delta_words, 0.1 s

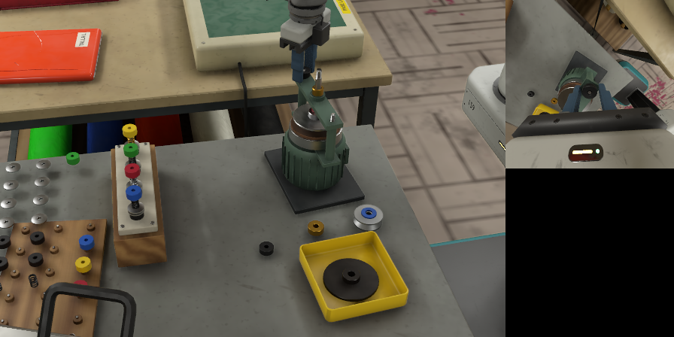R 98 806 1275, 0 100 0, 57 0 82, 34. Base. Camera 1020, 0 64 77, 100 0 0

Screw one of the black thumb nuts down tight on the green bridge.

R up 1 ccw 29
